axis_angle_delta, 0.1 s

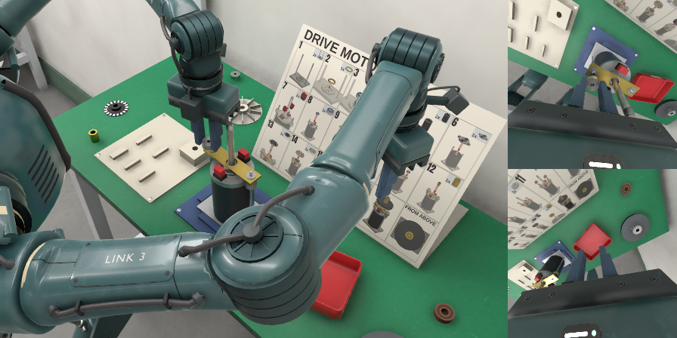R 559 -240 1046, -1 0 -100, 2 -100 0, 26. L 393 11 983, 1 -1 -100, 57 -82 1, 23. Base. Camera 186 -603 1587, 30 62 -73, 90 -43 0

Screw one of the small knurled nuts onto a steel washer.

right position: 0.0 0.0 0.0
left position: 0.3 0.2 0.0; gripper: 0.0
base: 0.0 0.0 0.0
